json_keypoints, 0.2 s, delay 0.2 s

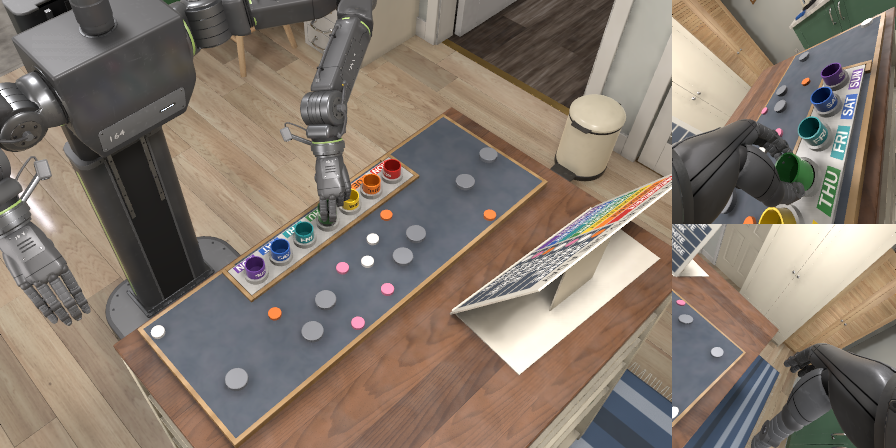R 472 -317 311, 0 0 -100, 100 0 0, 81, tips 13 -10 103, 18 89 104, 3 90 105, -11 90 102, -24 88 86. L 462 178 70, 0 0 -100, -82 57 0, 31, tips 13 -15 105, 21 -59 105, 6 -59 106, -9 -36 47, -18 -35 42. Camera 1142 -370 1106, -48 40 -78, 67 74 -3
{"right": {"points": [472.3, -317.4, 430.6, 421.7, -317.3, 310.7, 522.3, -317.3, 310.5], "thumb": [12.5, -10.4, 103.3], "index": [17.7, 89.0, 104.3], "middle": [3.3, 89.6, 105.3], "ring": [-10.5, 89.9, 102.2], "little": [-23.7, 87.8, 85.8]}, "left": {"points": [462.2, 178.3, 190.4, 441.1, 192.3, 70.3, 483.2, 163.4, 70.4], "thumb": [13.1, -15.0, 104.6], "index": [20.6, -58.6, 105.4], "middle": [5.7, -58.7, 105.7], "ring": [-8.9, -35.9, 46.8], "little": [-18.3, -34.7, 42.5]}}

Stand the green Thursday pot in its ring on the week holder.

{"right": {"points": [472.4, -317.6, 430.5, 421.8, -317.3, 310.6, 522.4, -317.4, 310.4]}, "left": {"points": [462.9, 177.3, 177.6, 447.8, 187.2, 57.6, 477.8, 166.6, 57.6], "thumb": [14.2, -33.3, 100.6], "index": [19.2, -50.4, 103.5], "middle": [4.9, -49.4, 102.6], "ring": [-9.1, -36.1, 46.5], "little": [-17.8, -34.2, 42.8]}}
